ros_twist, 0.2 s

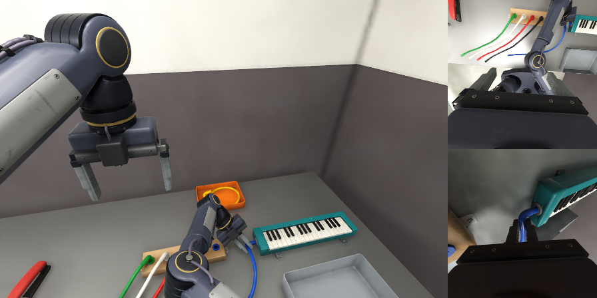R 517 -214 887, -43 -57 -70, 20 -82 54, 14. L 370 76 1376, 0 0 -100, 0 -100 0, 110. Base. Camera 61 -19 1628, 83 -19 -53, -22 -98 0

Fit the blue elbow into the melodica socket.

right_twist: {linear: {x: 0.003, y: -0.005, z: -0.010}, angular: {x: 0.00, y: 0.00, z: 0.00}}
right_gripper: {position: 0.000}
left_twist: {linear: {x: 0.000, y: 0.000, z: 0.000}, angular: {x: 0.00, y: 0.00, z: 0.00}}
left_gripper: {position: 0.110}
cmd_vel: {linear: {x: 0.000, y: 0.000}, angular: {z: 0.00}}
